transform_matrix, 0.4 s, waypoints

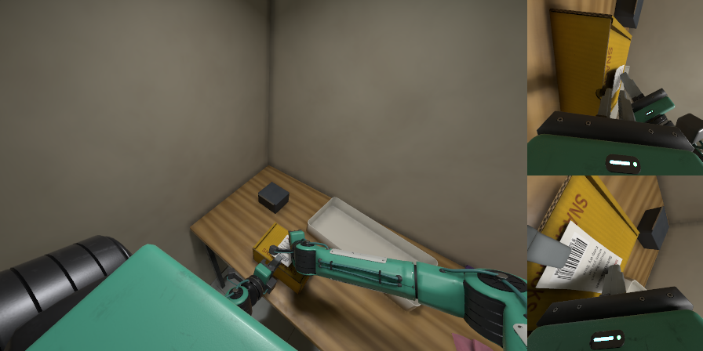R 532 166 114, 54 43 -73, 56 46 69, 0. L 430 172 122, 94 -11 -33, 33 -4 94, 13. Base. Camera 124 44 842, 63 38 -68, 52 -85 0
right matrix: -0.629 0.561 0.538 0.532 0.778 0.463 0.426 0.166 -0.010 0.686 -0.727 0.114; gripper: 0.000
left matrix: 0.115 0.328 0.937 0.430 0.993 -0.041 -0.108 0.172 0.003 0.944 -0.331 0.122; gripper: 0.013
base: 0.000 0.000 0.000

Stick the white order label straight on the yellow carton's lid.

right matrix: -0.627 0.566 0.535 0.530 0.779 0.466 0.420 0.165 -0.012 0.680 -0.733 0.116
left matrix: 0.115 0.323 0.939 0.381 0.993 -0.044 -0.107 0.193 0.007 0.945 -0.326 0.142; gripper: 0.053
